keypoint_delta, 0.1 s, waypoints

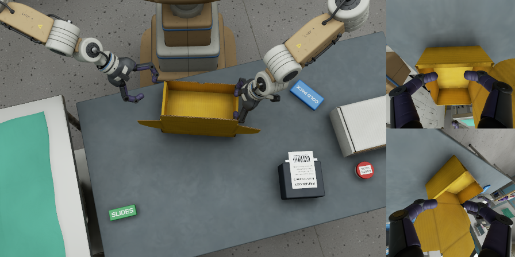R -133 1142 405, 65 73 -22, 65 -38 66, 47, tips 0 -32 130, 0 32 130. L 132 1187 370, -31 95 2, -6 0 -100, 47, tips 0 32 130, 0 -31 131. Base. Camera 1280, 0 97 24, 100 0 0

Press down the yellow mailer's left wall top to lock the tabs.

R501500500502499503496502497t500500500i500500500 L500520495500501502500498510t500500500i500500500 B500500500
